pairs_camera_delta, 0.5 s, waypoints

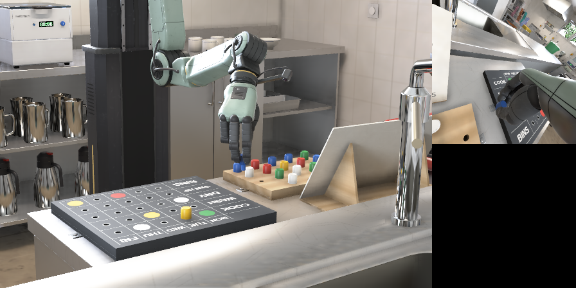R 65 25 1673, 0 97 25, -27 24 -93, 12, tips 20 40 148, 31 71 150, 8 71 150, -13 50 69. Camera 511, 1 -97 -24

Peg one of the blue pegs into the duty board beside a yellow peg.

position x=-70 y=+23 z=-94 rotation rx=-0.4 ry=+0.0 rz=+0.2 grip=-12 thumb thumb_x=+1 thumb_y=+21 thumb_z=-7 index index_x=-2 index_y=-10 index_z=-4 middle middle_x=-1 middle_y=-12 middle_z=-6 ring ring_x=+0 ring_y=+2 ring_z=-1
